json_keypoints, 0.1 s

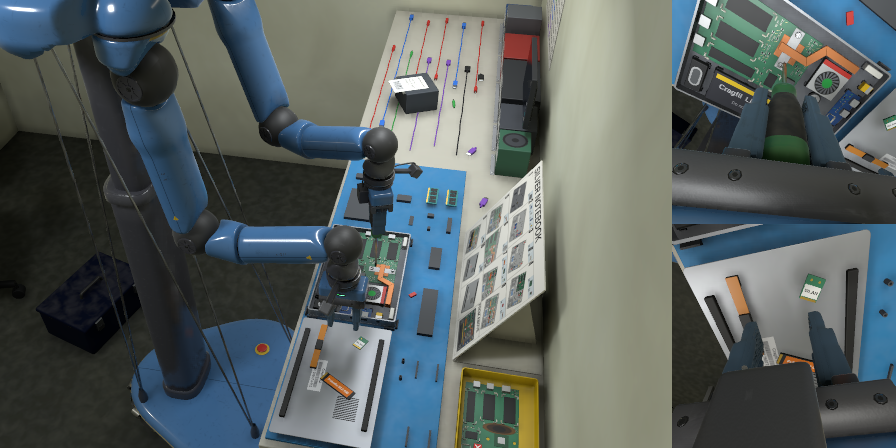R 436 -249 110, 0 0 -100, 100 -1 0, 44. L 467 -5 177, 0 0 -100, 35 -94 0, 30. Base. Camera 624 -1194 1259, -15 73 -67, 98 20 -1
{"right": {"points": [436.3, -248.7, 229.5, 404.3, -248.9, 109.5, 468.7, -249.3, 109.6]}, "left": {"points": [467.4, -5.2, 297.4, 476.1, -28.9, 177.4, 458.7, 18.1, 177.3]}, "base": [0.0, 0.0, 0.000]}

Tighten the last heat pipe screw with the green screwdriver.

{"right": {"points": [436.3, -248.7, 229.4, 404.2, -248.9, 109.4, 468.6, -249.3, 109.4]}, "left": {"points": [473.9, -5.6, 297.5, 488.8, -19.3, 177.6, 459.2, 7.7, 177.5]}, "base": [0.0, -0.2, 0.000]}
